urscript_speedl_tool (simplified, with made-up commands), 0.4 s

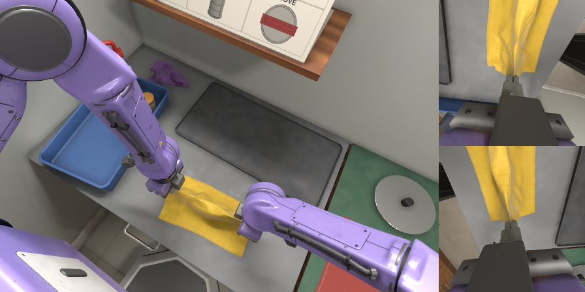R 107 701 120, 0 100 0, 42 0 91, 2. L -110 701 221, -1 100 0, -42 0 -91, 2. Base. Camera 798, 4 89 45, 100 -4 0

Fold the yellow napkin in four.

right: speedl(in_tool([-0.002, -0.023, -0.077, 0.00, 0.00, 0.00]), a=5)
right: rq_move(255)
left: speedl(in_tool([-0.003, 0.021, -0.079, 0.00, 0.00, 0.00]), a=5)
left: rq_move(255)
set_base([0.000, 0.000, 0.000])
